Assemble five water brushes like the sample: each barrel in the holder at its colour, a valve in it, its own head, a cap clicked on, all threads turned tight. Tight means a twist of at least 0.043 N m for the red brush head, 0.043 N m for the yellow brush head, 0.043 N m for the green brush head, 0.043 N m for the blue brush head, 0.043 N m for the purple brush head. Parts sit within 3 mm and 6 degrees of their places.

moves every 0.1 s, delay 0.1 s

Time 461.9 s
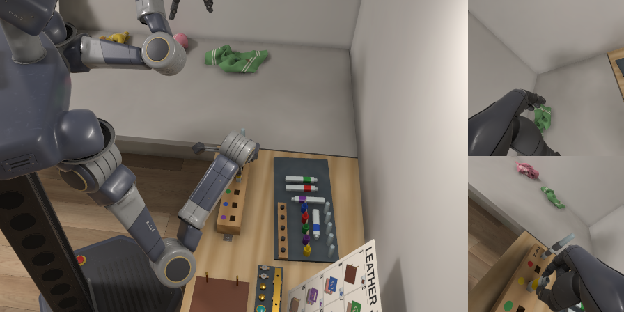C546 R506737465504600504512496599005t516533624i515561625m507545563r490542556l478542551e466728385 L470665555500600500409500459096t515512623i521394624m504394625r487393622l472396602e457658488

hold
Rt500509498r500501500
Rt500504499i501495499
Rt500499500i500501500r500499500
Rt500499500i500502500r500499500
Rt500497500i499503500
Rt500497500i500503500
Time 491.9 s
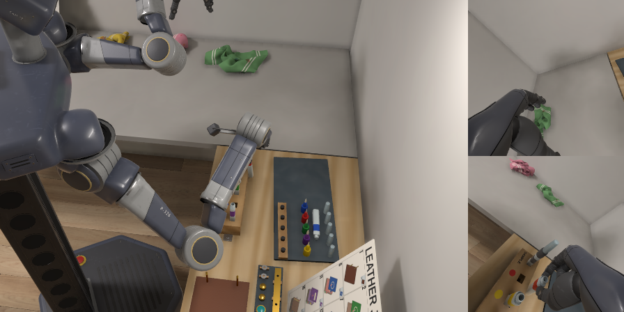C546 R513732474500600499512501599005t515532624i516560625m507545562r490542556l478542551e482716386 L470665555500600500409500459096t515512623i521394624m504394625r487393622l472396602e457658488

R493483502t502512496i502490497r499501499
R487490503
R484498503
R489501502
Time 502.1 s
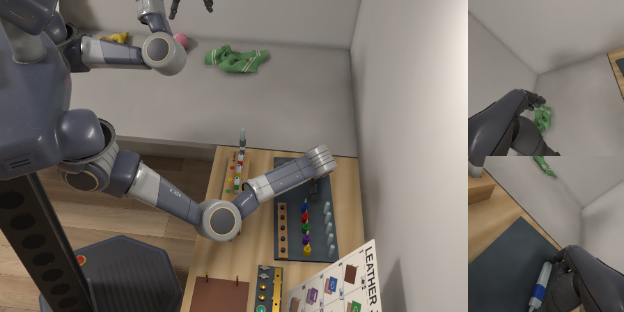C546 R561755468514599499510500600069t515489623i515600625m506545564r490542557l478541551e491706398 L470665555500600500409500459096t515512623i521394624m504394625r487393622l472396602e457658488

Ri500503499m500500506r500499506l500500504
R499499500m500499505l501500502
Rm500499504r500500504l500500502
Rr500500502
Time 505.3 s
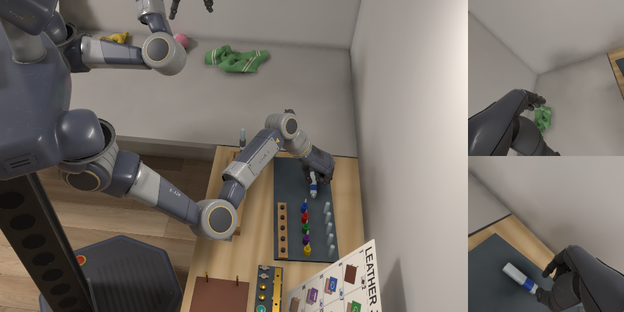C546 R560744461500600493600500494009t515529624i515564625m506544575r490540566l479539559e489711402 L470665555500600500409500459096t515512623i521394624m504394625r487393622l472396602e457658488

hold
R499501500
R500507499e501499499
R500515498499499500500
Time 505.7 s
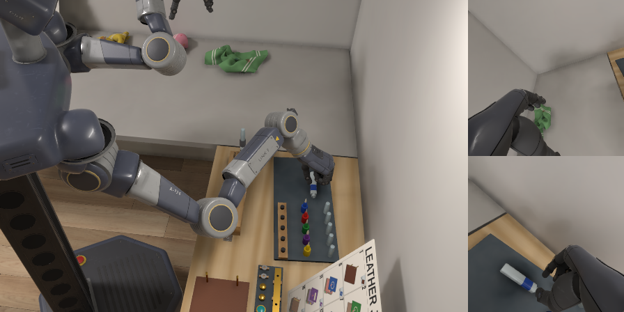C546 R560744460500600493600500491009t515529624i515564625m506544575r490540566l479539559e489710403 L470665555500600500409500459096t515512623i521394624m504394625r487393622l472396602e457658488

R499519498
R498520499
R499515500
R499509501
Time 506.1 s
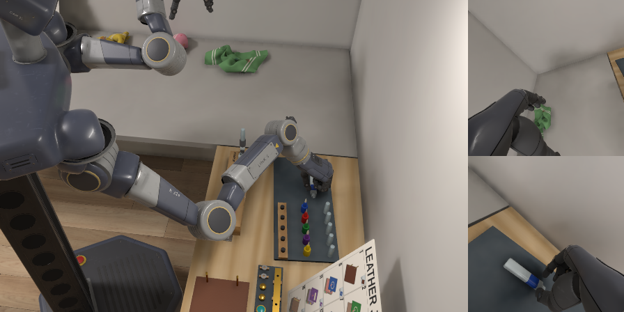C546 R560752459499600492600500491009t515529624i515564625m506544575r490540566l479539559e488713402 L470665555500600500409500459096t515512623i521394624m504394625r487393622l472396602e457658488

R499504500
hold
hold
Rt500503500i500497500
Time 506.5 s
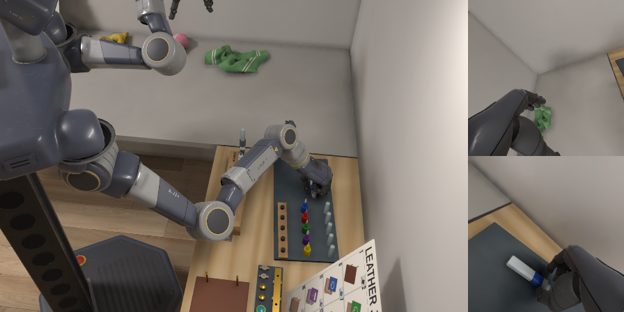C546 R561755460500600492600500491010t515529624i516564625m506544575r490540566l479539559e487713402 L470665555500600500409500459096t515512623i521394624m504394625r487393622l472396602e457658488

Rt500504500i500496500
hold
Rt500504500i500495500
R498500500t500502499i500497499
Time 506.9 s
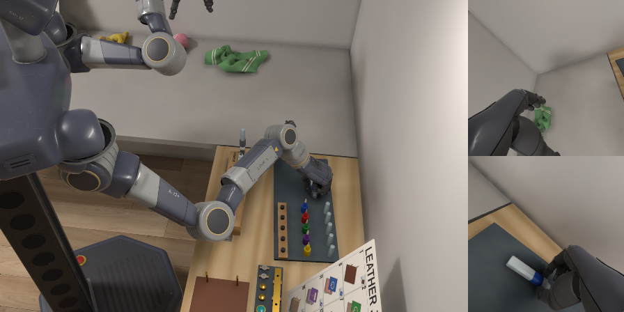C546 R561754460500600492600500491006t515532624i515563626m506544575r490540566l479539559e487713402 L470665555500600500409500459096t515512623i521394624m504394625r487393622l472396602e457658489

Rt500506498i501493498m500500498r500500499l500501499
Rt501510497i502489496m500500497r500500497l500500497
Rt501510497i502488496l501500497
Rt501510497m500500497r500500497l501500497
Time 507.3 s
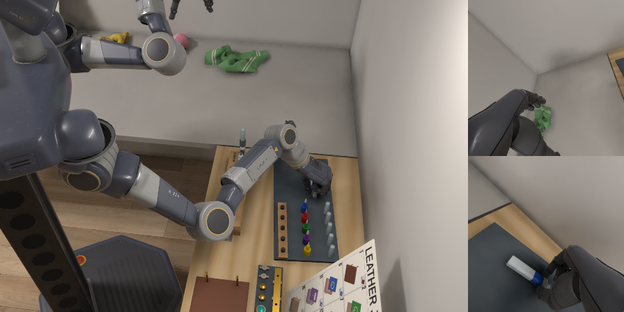C546 R561754460500600492600500491005t515533624i515562625m506544573r490540565l479539558e487713402 L470665555500600500409500459096t515512623i521394624m504394625r487393622l472396602e457658488

Rm500500497r500500497l501501498
Rm500500497l500500498
Rm500500497r500500497l500500498
hold
R499498500m500500497r500501497l500501498
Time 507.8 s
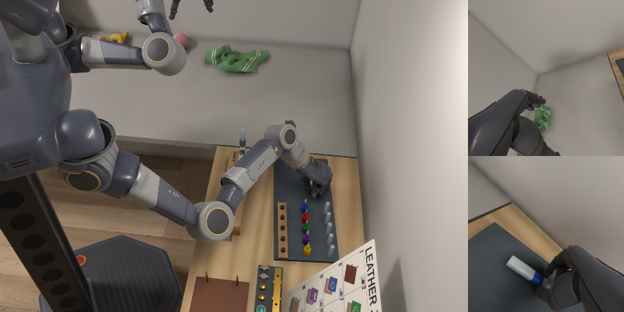C546 R560755460500600492600500491004t515533624i516561625m506544568r490540560l479539554e487713402 L470665555500600500409500459096t515512623i521394624m504394625r487393622l472396602e457658488

R499491500
R498483499500499500500m500500497r500501498l500501498
R493479495499495499500
R488480492497490497500m500500497r499501499l500501499
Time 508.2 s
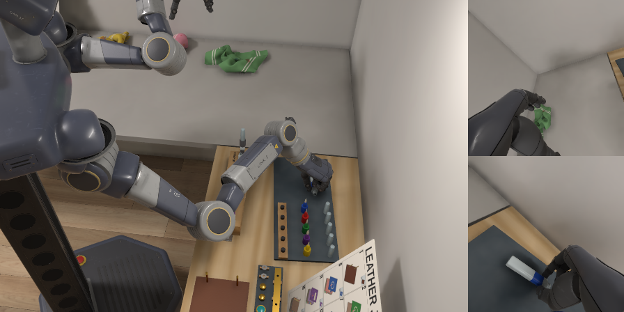C546 R560750459500600492600500493004t515533624i516561625m507544565r490541557l479541552e487713402 L470665555500600500409500459096t515512623i521394624m504394625r487393622l472396602e457658488

R486486491495486496500e495502480
R486491492494484496500
R487493493494483495500m500501499r500501499
R487494493494483495500
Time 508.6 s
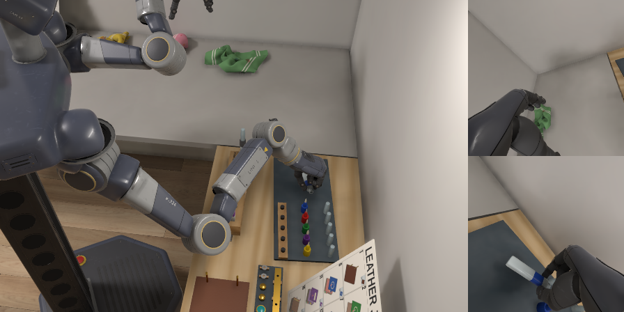C546 R555745455508599486599494515004t515533624i516561625m507544563r490542557l478541551e485714394 L470665555500600500409500459096t515512623i521394624m504394625r487393622l472396602e457658488

R486495492494483495500
R486496492494483496500
R486496492494483496500e490502479
R486496492494483495500e490501479
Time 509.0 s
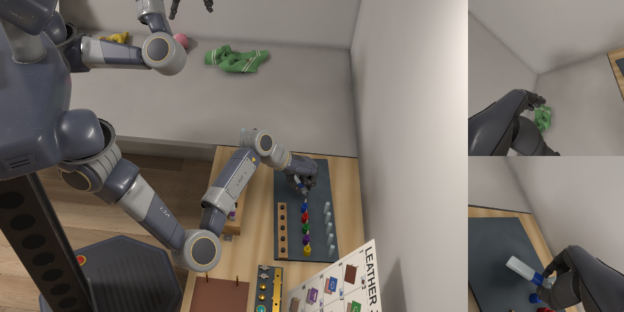C546 R550743452520596480591490540005t515533624i516561625m507545562r490542556l478541551e480717385 L470665555500600500409500459096t515512623i521394624m504394625r487393622l472396602e457658488

R485497492494484495500e488501479
R485498492495484496500
R486498492495483496500
R486498492494483495500
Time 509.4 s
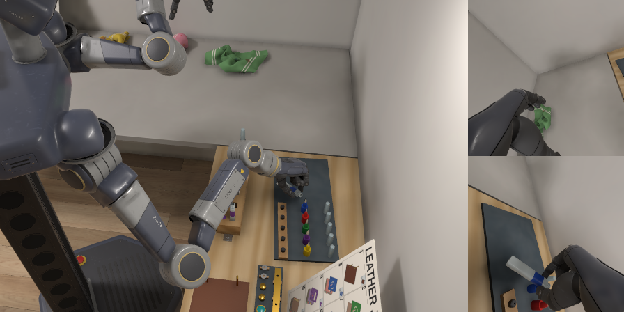C546 R544741448532592479577488563005t515533624i516561625m507545562r490542556l478541551e475717376 L470665555500600500409500459096t515512623i521394624m504394625r487393622l472396602e457658488

R485499492494483495500
R485500492494483496500
R485499492494483496500
R485500492494484495500e490489477
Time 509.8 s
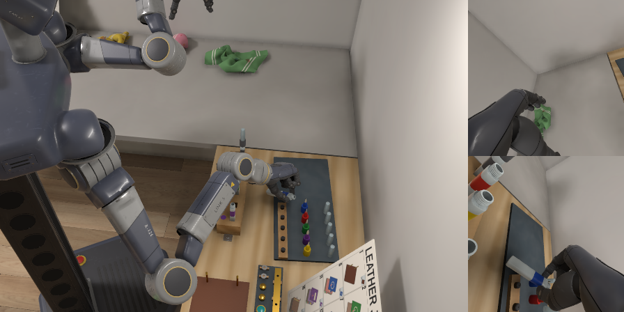C546 R539741445544588480557490581005t515533624i516561625m507545562r490542556l478541551e468717367 L470665555500600500409500459096t515512623i521394624m504394625r487393622l472396602e457658488

R485501492494484495500e490487477
R485502492494483496500
R485502493494483496500
R484504494494483496500
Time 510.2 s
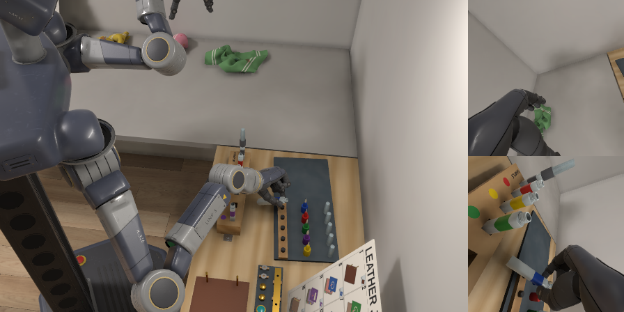C546 R533742441555582485534494594005t515533624i516561625m507545562r490542556l478541551e463712357 L470665555500600500409500459096t515512623i521394624m504394625r487393622l472396602e457658489

R483506495495484496500
R482507496496487498500
R484500498498492505500
R487491500501497513500
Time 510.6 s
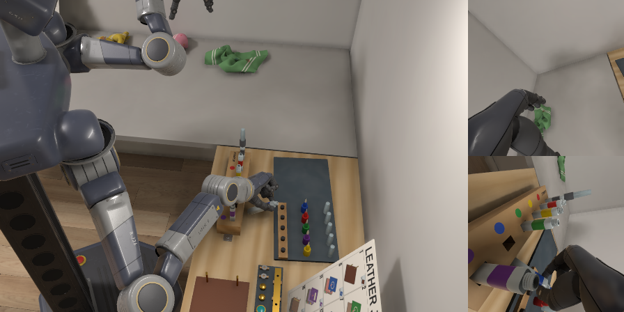C546 R527744440561579491514500599005t515533624i516561625m507545562r490542556l478541551e459704349 L470665555500600500409500459096t515512623i521394624m504394625r487393622l472396602e457658489

R488485502502500518500
R488485502502500519500
R487487502502500519500
R487488502503500519500
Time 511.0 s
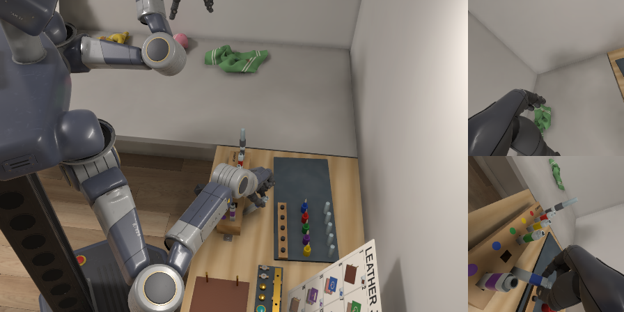C546 R520739440538592495512501599005t515533624i516561625m507545562r490542556l478541551e465693347 L470665555500600500409500459096t515512623i521394624m504394625r487393622l472396602e457658489

R486489503503500518500
R485491503502500518500e510491504
R483493502502500518500
R483493502502500516500
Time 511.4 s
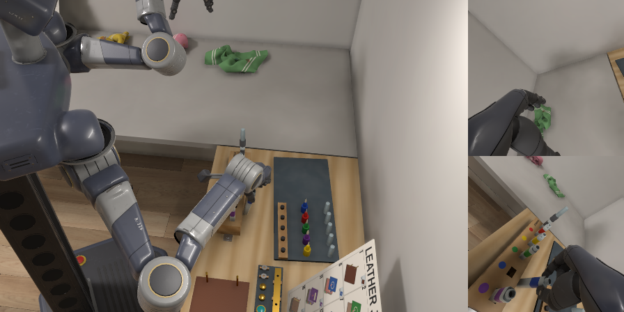C546 R513735441512599498512500599005t515533624i516561625m507545562r490542556l478541551e470688348 L470665555500600500409500459096t515512623i521394624m504394625r487393622l472396602e457658489

R488489502501500510500
R495483501
R495481501
R492482501
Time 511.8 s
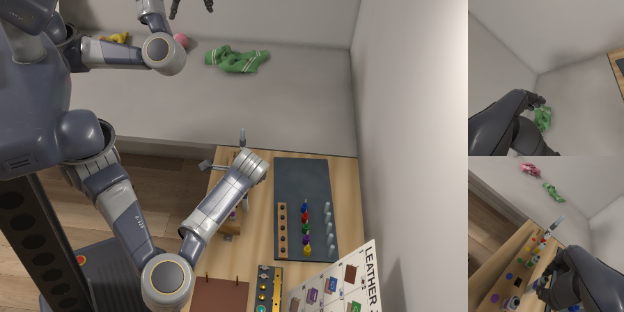C546 R509730441500600500512500599005t515533624i516561625m507545562r490542556l478541551e471686349 L470665555500600500409500459096t515512623i521394624m504394625r487393622l472396602e457658488

R487489502e499492497
R484497502
R488501501
hold
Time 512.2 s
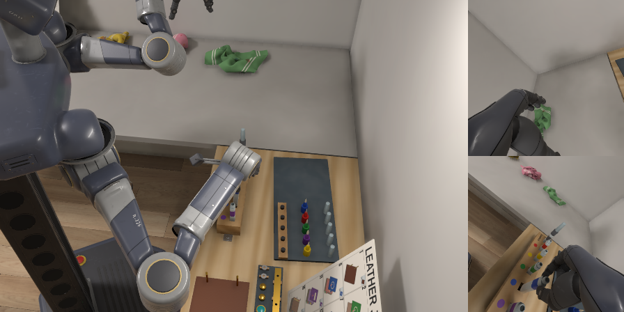C546 R504727442500600500512501599005t515533624i516561625m507545562r490542556l478541551e470684347 L470665555500600500409500459096t515512623i521394624m504394625r487393622l472396602e458658488

hold
hold
hold
hold
R498501501501501498500
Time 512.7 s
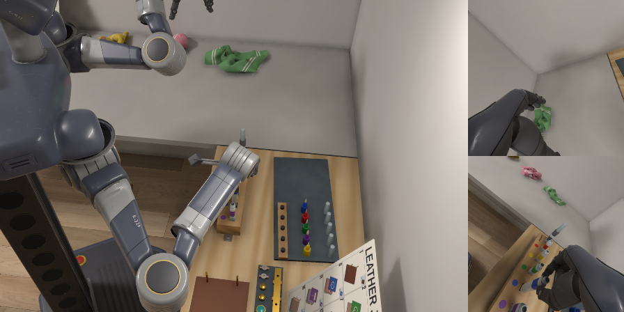C546 R504727442500600500512500599005t515533624i516561625m507545562r490542556l478541551e470684347 L470665555500600500409500459096t515512623i521394624m504394625r487393622l472396602e458658488

R497504502503501496500
R496505502503501495500
R497504501502500496500
R498504500
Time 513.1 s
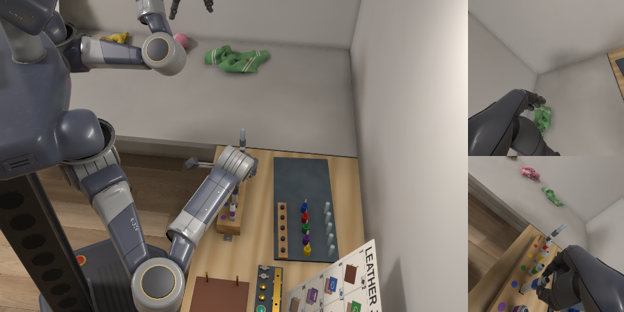C546 R503728443504600503513497599005t515533624i516561625m507545562r490542556l478541551e467686346 L470665555500600500409500459096t515512623i521394624m504394625r487393622l472396602e458658488

R499505501
R499506501
R499506501
R499505500
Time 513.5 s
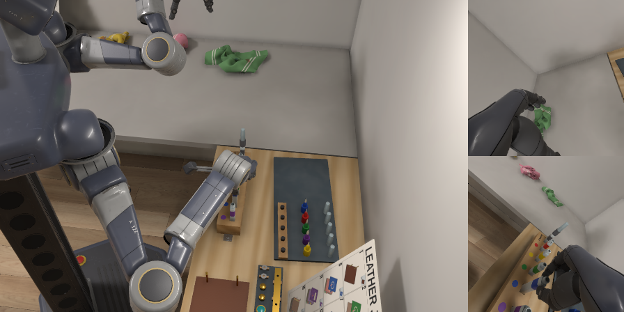C546 R503731443506600503512496599005t515533624i516561625m507545562r490542556l478541551e466688346 L470665555500600500409500459096t515512623i521394624m504394625r487393622l472396602e458658488

R499504500
R498505500
R498505501
R499505501
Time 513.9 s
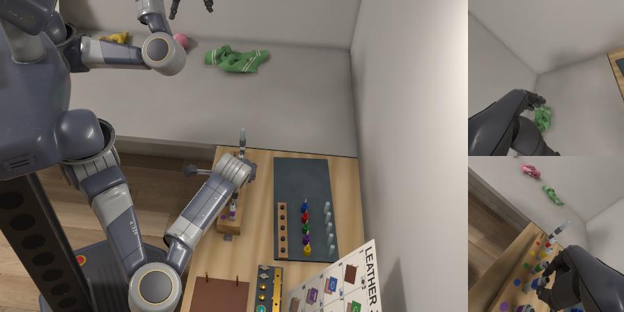C546 R503733443506600503512496599005t515533624i516561625m507545562r490542556l478541551e465690346 L470665555500600500409500459096t515512623i521394624m504394625r487393622l472396602e458658488

R499505500
R499505500
R499505500
R499505500t502511497i501490497r500501500e501500500
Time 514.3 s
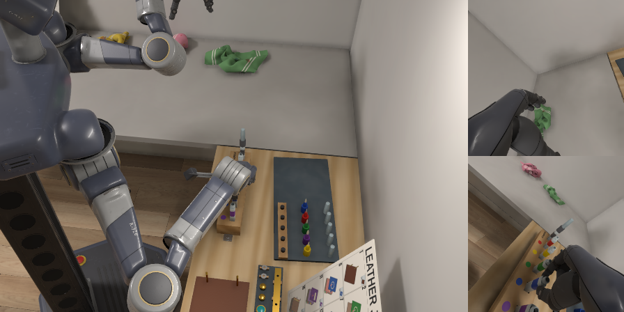C546 R503736443506600503512496599005t515533624i516561625m507545562r490542556l478541551e465691346 L470665555500600500409500459096t515512623i521394624m504394625r487393622l472396602e458658488

R499503500
R499501501
hold
hold
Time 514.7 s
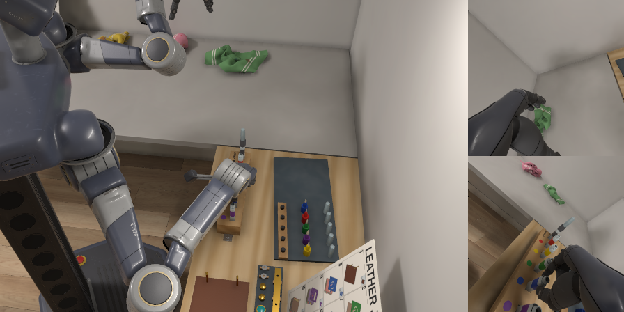C546 R503737443506600504512496599005t516533624i515561625m507545562r490543556l478541551e465691346 L470665555500600500409500459096t515512623i521394624m504394625r487393622l472396602e457658489

R499499500
hold
R499500501
hold
R499499500
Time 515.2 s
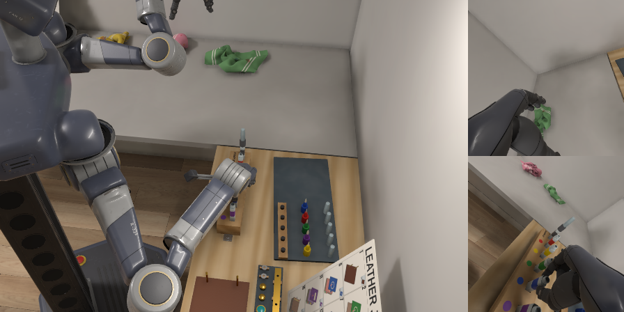C546 R503737443506600503512496599005t516533624i515561625m507545562r490543556l478541551e465691346 L470665555500600500409500459096t515512623i521394624m504394625r487393622l472396602e458658489

hold
hold
hold
Rt501510497
Rt501505499i501495499
